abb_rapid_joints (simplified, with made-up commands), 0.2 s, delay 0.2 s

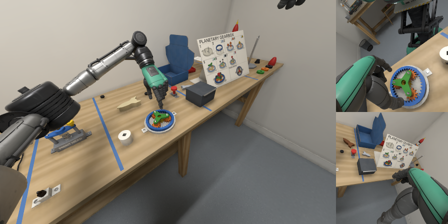R joints 137 41 -71 91 -90 101 -137, 520 -141 388, 0 1 -100, 99 16 1, 96, tips 15 -12 123, 21 106 124, 4 106 125, -13 107 122, -28 104 102. L joints 100 36 -69 65 116 -110 -92, 558 188 113, 0 2 -100, 64 77 2, 48, tips 15 -4 124, 15 -89 126, 6 -44 75, -9 -40 65, -21 -39 60. Torso joints 141. Base. Camera 205 24 384, 72 23 -66, 25 -97 -7
T_ROB_R: MoveAbsJ [136.7,41.4,-71.4,91.5,-90.1,100.6,-137.4], v10, fine, tool0;
T_ROB_R: g_MoveTo 96.0;
T_ROB_R: Set_thumb [15.0,-12.0,123.1];
T_ROB_R: Set_index [21.1,105.6,124.2];
T_ROB_R: Set_middle [4.0,106.3,125.3];
T_ROB_R: Set_ring [-12.5,106.7,121.6];
T_ROB_R: Set_little [-28.1,104.4,102.2];
T_ROB_L: MoveAbsJ [100.2,35.9,-68.9,64.7,115.6,-110.3,-91.8], v10, fine, tool0;
T_ROB_L: g_MoveTo 47.8;
T_ROB_L: Set_thumb [14.8,-3.8,124.2];
T_ROB_L: Set_index [14.8,-89.4,125.7];
T_ROB_L: Set_middle [6.4,-43.6,74.9];
T_ROB_L: Set_ring [-9.4,-40.1,65.4];
T_ROB_L: Set_little [-21.3,-39.2,59.6];
Set_torso [141.0];
Set_base [0.0,0.0,0.0];

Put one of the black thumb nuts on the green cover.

T_ROB_L: g_MoveTo 96.0;
T_ROB_L: Set_thumb [14.8,12.2,123.3];
T_ROB_L: Set_index [21.5,-106.2,123.7];
T_ROB_L: Set_middle [5.9,-104.0,125.5];
T_ROB_L: Set_ring [-9.5,-40.3,65.5];
T_ROB_L: Set_little [-20.7,-39.3,59.3];
Set_base [0.0,-0.1,0.0];
